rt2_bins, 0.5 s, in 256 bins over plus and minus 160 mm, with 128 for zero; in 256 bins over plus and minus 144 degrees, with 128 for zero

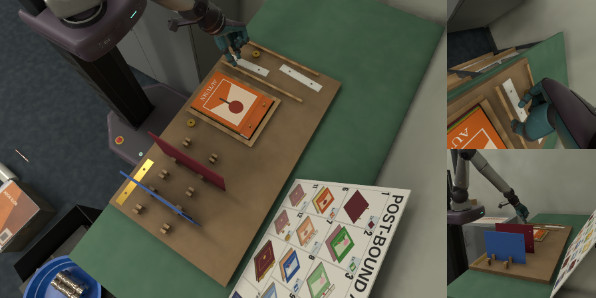R 473 156 75, 53 -15 -83, -19 94 -29, 14, tips 15 27 124, 15 67 125, 6 43 75, -10 41 66, -22 39 59. Base. Camera 741 -293 702, -21 27 -94, 84 53 -4

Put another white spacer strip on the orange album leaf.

0 139 147 114 137 151 122 219 128 128 128 128 128 128 128 128 128 128 128 128 128 128 128 128 128 128
